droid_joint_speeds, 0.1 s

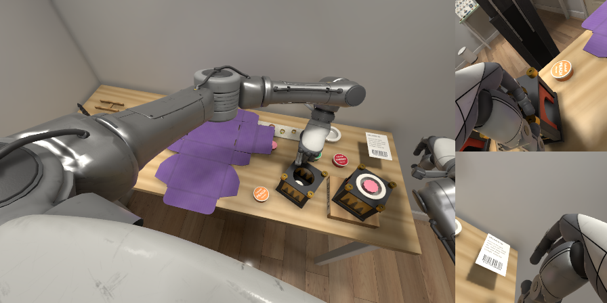R joints 12 43 -22 121 9 -67 42, 625 -336 993, 30 -6 -95, 95 0 31, 14, tips 16 29 122, 18 72 124, 7 47 80, -11 43 71. L joints 69 11 -68 63 101 -100 -113, 565 -40 905, 0 0 -100, 100 4 0, 3, tips 17 -37 122, 20 -65 124, 7 -48 68, -11 -46 61. Torso joints 825. Base. Head 24 56. Camera 121 27 1511, 51 23 -83, 40 -92 0

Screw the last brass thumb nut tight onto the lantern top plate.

[0.00, 0.00, 0.00, 0.00, 0.00, 0.00, 0.00, 0.87, 0.000, 0.000, 0.000, 0.000, 0.000, 0.000, 0.000, 0.000, 0.000, 0.000, 0.000, 0.000, 0.00, 0.00, 0.00, 0.00, 0.00, 0.00, 0.00, 1.00, -0.005, 0.037, 0.013, -0.006, -0.037, 0.018, 0.000, -0.010, 0.001, 0.000, -0.010, 0.001, 0.000, 0.000, 0.000, 0.00, 0.00, 0.00]
